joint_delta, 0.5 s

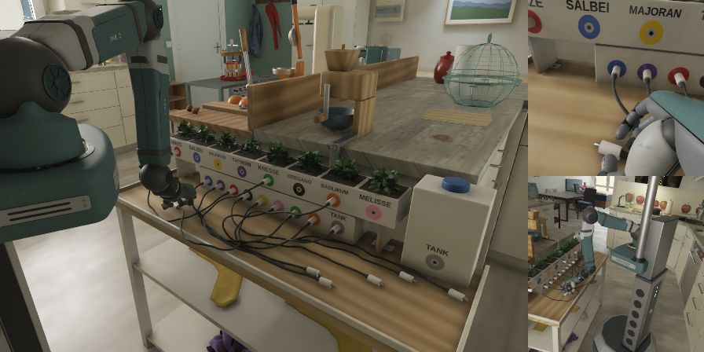R joints -53 69 121 -54 54, 313 398 9, -20 54 -81, 97 22 -9, 13, tips 18 27 106, 17 66 108, 7 43 74. Torso joints 664. Base. Camera 143 -571 504, 40 83 -39, 90 -44 -1

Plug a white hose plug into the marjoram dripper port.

R501519486495499499t500501500i500499500m499501499 B500500500
